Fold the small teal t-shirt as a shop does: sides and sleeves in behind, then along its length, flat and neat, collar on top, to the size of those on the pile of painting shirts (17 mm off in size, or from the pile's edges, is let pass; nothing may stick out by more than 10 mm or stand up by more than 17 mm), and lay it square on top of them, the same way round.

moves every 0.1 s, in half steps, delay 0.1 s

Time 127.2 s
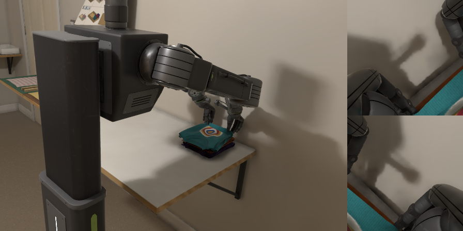C521 R578633562484599503558507581000t513532605i519544606m503544607r489539603l476540592e565562471 L556633581505599485426493433000t511464604i518456606m503458606r489461602l476460591e470556559

R481418482 L481418482
R480418480500500500500 L480418480501500498500
R481420478501500498500e528456472 L478422479e469442525
R479426477503500497500e525458473 L478426479503500497500
R480438480503500497500 L480438480503500497500
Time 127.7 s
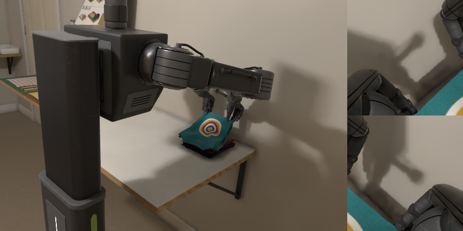C521 R575618559484599503558506581000t513532605i519544606m503544607r489539603l476540592e571554465 L553618578505599485426494433000t511464604i518456606m503458606r489462602l476460591e464544564

R483450483503500497500 L483448483503500497500
R489466489 L487466489
hold
R497492497
hold
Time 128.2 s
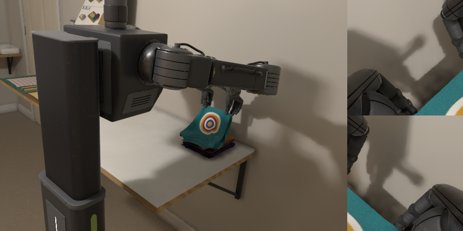C521 R573610556486599505558504581000t513532605i519544606m503544607r489539603l476540592e574549461 L551610576507599487426496433000t511464604i518456606m503458606r489462602l476460591e460537567

hold
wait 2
R496484494503500499500 L496484494503500499500
R492468493504500495500 L492468493506500496500
R490448488507500494500 L488448487507500494500
R484432485509500493500 L485434484509500493500
